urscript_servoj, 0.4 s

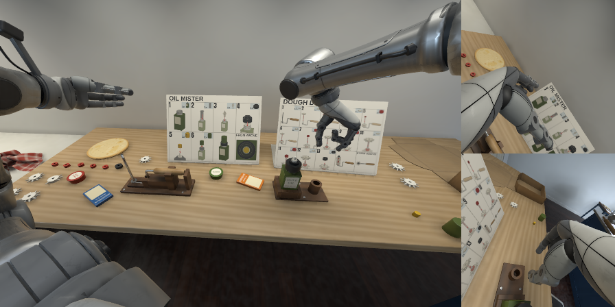R joints 128 18 -113 77 120 -94 149, 657 9 209, 2 4 -100, 12 -99 -4, 24, tips 14 23 134, 17 78 136, 6 47 80, -11 43 71. L joints -11 65 79 126 -108 97 -67, 377 546 357, 91 -32 -24, -24 -92 32, 104, tips 9 10 133, 25 -112 135, 6 -113 135, -11 -113 131. Torso joints 639. Base. Camera 129 49 493, 69 42 -59, 52 -86 0
servoj([2.2315, 0.3215, -1.9744, 1.3402, 2.0950, -1.6481, 2.5998]) # right
rq_move(197) # right
set_thumb([0.014, 0.023, 0.134]) # right
set_index([0.017, 0.078, 0.136]) # right
set_middle([0.006, 0.047, 0.080]) # right
set_ring([-0.011, 0.043, 0.071]) # right
servoj([-0.1855, 1.1330, 1.3733, 2.2071, -1.8852, 1.6858, -1.1634]) # left
rq_move(0) # left
set_thumb([0.009, 0.010, 0.133]) # left
set_index([0.025, -0.112, 0.135]) # left
set_middle([0.006, -0.113, 0.135]) # left
set_ring([-0.011, -0.113, 0.131]) # left
set_torso([0.639])
set_base([0.000, 0.000, 0.0000])

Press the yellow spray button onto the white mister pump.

servoj([2.2039, 0.5971, -1.9929, 1.5408, 1.8271, -1.4523, 2.3095]) # right
rq_move(209) # right
set_thumb([0.014, 0.026, 0.134]) # right
set_index([0.016, 0.075, 0.136]) # right
set_middle([0.006, 0.047, 0.081]) # right
set_ring([-0.011, 0.043, 0.072]) # right
servoj([-0.1858, 1.1335, 1.3745, 2.2052, -1.8850, 1.6865, -1.1645]) # left
set_base([0.000, 0.000, 0.0001])
